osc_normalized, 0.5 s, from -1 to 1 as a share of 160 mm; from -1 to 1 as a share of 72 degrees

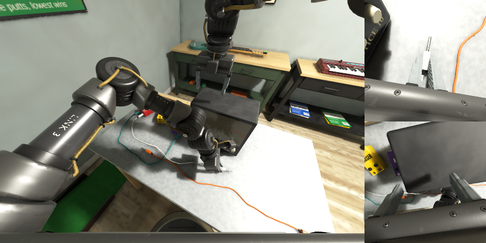R 550 -109 297, 0 0 -100, -42 -91 0, 90. L 353 -166 24, -11 -49 -87, -98 22 0, 13. Base. Camera 131 0 549, 69 0 -72, 0 -100 0

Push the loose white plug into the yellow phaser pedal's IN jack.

[0.000, 0.000, 0.000, 0.000, 0.000, 0.000, -0.63, 0.150, 0.278, 0.254, -0.001, 0.000, 0.220, 1.00, 0.000, 0.000, 0.000]
